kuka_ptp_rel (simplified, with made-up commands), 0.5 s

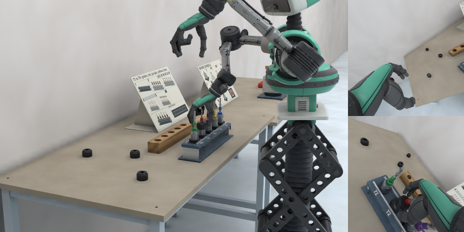R joints 100 28 -118 125 41 -70 103, 383 -3 928, 0 -1 -100, 98 18 -1, 49, tips 14 15 124, 24 78 125, 6 78 125, -10 41 62, -22 40 55. L joints 83 99 -39 111 100 -90 12, 361 426 1279, 0 0 -100, -100 9 0, 60, tips 15 -9 124, 24 -84 125, 7 -84 125, -10 -41 66, -22 -39 60. Torso joints 322. Base. Camera 87 2038 1473, 19 -95 -24, -98 -20 0

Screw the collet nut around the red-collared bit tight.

R: PTP_REL {A1 16.16, A2 0.70, A3 -17.12, A4 -5.96, A5 20.19, A6 47.53, A7 -53.72}
R: GRIP(47.8)
R: SET_ring({ring_x 0.2, ring_y 0.4, ring_z 1.8})
R: SET_little({little_x 1.0, little_y -0.4, little_z 3.2})
L: PTP_REL {A1 0.01, A2 -0.21, A3 0.23, A4 -0.21, A5 -0.07, A6 -0.26, A7 -0.02}
SET_torso({t1 -1.1})
